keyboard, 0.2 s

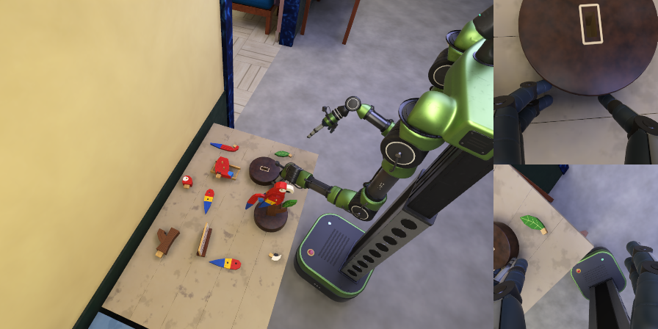R 426 1178 1050, -22 97 12, 88 15 46, 126, tips 0 -75 146, 12 74 147, -12 74 147. L 203 1338 857, -36 91 21, 49 0 87, 60, tips 0 39 146, 12 -39 147, -12 -38 147. Base. Camera 1366, 2 82 58, 100 -2 0

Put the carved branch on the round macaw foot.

L> a6 r1 w4 x1 index 0 1 0
